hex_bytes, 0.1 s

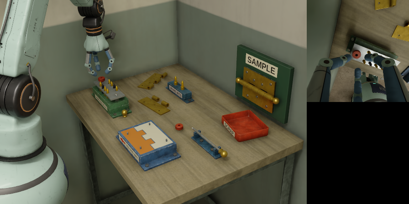R -248 608 1366, 0 100 -1, 36 -1 -93, 38, tips 0 -27 146, 24 14 147, -24 13 146. Base. Camera 728, -3 49 87, 100 6 0

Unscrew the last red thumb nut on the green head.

7F77F0827800800800B9D800800800800800800800800800800800800
